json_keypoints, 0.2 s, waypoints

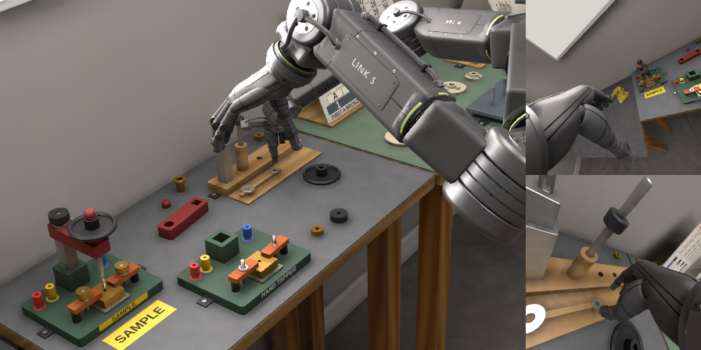R 627 -383 59, 1 -3 -100, 39 -92 4, 19, tips 13 17 105, 13 62 105, 5 37 62, -9 34 56, -18 33 50. L 441 310 472, 0 0 -100, -100 0 0, 81, tips 13 10 103, 18 -89 104, 3 -90 105, -11 -90 102, -24 -88 86. Base. Camera 135 1287 1010, 26 -83 -50, -96 -26 -7
{"right": {"points": [626.0, -379.1, 179.4, 619.7, -365.1, 58.8, 635.0, -401.2, 60.2], "thumb": [12.7, 17.3, 104.7], "index": [12.8, 61.5, 105.3], "middle": [5.5, 36.8, 62.3], "ring": [-8.6, 34.1, 55.8], "little": [-17.7, 33.2, 50.4]}, "left": {"points": [441.1, 310.0, 591.9, 390.5, 310.0, 472.0, 491.1, 310.2, 471.7], "thumb": [12.6, 10.4, 103.3], "index": [17.7, -89.0, 104.2], "middle": [3.3, -89.5, 105.2], "ring": [-10.5, -90.1, 102.1], "little": [-23.7, -87.9, 85.7]}, "base": [0.0, 0.0, 0.000]}

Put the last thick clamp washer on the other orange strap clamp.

{"right": {"points": [624.9, -379.5, 141.6, 620.1, -369.1, 21.1, 632.5, -398.2, 22.2], "thumb": [12.7, 24.3, 103.7], "index": [12.8, 56.8, 104.1], "middle": [4.5, 36.8, 62.3], "ring": [-8.7, 33.9, 54.9], "little": [-18.3, 33.4, 50.1]}, "left": {"points": [441.0, 309.9, 591.9, 390.5, 309.9, 472.0, 491.1, 310.1, 471.8]}, "base": [0.2, 0.0, 0.000]}
